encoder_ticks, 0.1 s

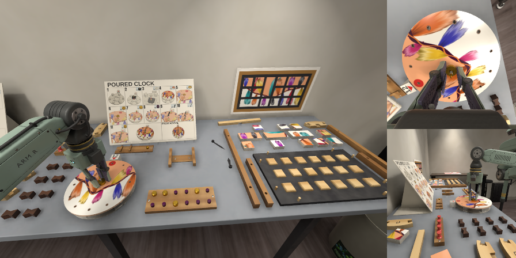R joints -92 101 78 103 -103 -99 101, 602 306 926, 0 0 -100, -91 41 0, 22. Torso joints 615. Base. Camera 245 -2 1364, 83 -2 -55, -2 -100 0
1005,3192,2935,3217,875,919,3198,22,615,0,0,2048

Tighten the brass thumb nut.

1008,3179,2922,3216,885,903,3503,0,613,0,0,2048
